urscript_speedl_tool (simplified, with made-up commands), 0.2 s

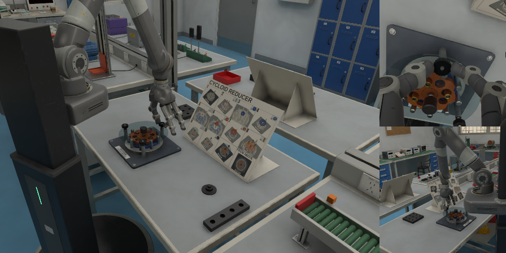R -113 624 1167, -1 100 0, 76 1 -65, 25, tips 0 -26 176, 30 100 174, 0 22 178, -30 100 174. Base. Camera 722, 1 48 87, 100 -2 0

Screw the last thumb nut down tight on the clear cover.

speedl(in_tool([-0.002, 0.001, 0.000, 0.01, 0.01, 1.63]), a=5)
rq_move(219)
set_thumb([0.000, -0.010, 0.005])
set_index([0.000, 0.000, 0.000])
set_middle([0.000, 0.015, 0.005])
set_ring([0.000, -0.013, 0.002])
set_base([0.000, 0.000, 0.00])
